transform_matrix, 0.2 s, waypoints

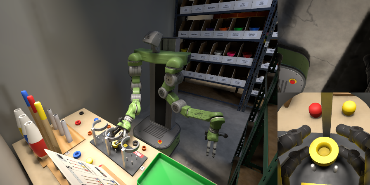R 662 103 676, 88 7 -47, 8 -100 0, 35, tips 18 -25 146, 18 25 147, -18 28 147, -18 -28 147. L 187 561 513, 0 0 -100, 94 33 0, 126, tips 18 74 147, 18 -74 147, -18 -74 147, -18 74 147. Base. Camera 1044 641 1341, -68 -57 -45, -63 78 -5
right matrix: 0.466 0.081 0.881 0.662 0.038 -0.997 0.071 0.103 0.884 0.000 -0.468 0.676; gripper: 0.035; thumb: 0.018 -0.025 0.146; index: 0.018 0.025 0.147; middle: -0.018 0.028 0.147; ring: -0.018 -0.028 0.147
left matrix: -0.327 0.945 0.003 0.187 0.945 0.327 -0.004 0.561 -0.005 0.001 -1.000 0.513; gripper: 0.126; thumb: 0.018 0.074 0.147; index: 0.018 -0.074 0.147; middle: -0.018 -0.074 0.147; ring: -0.018 0.074 0.147
base: 0.000 0.000 0.000

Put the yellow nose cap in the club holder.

right matrix: 0.467 0.081 0.881 0.663 0.037 -0.997 0.072 0.103 0.884 -0.001 -0.468 0.675; thumb: 0.018 -0.026 0.146; index: 0.018 0.026 0.147; middle: -0.018 0.006 0.140; ring: -0.018 -0.007 0.141
left matrix: -0.327 0.945 0.003 0.187 0.945 0.327 -0.004 0.561 -0.004 0.001 -1.000 0.513
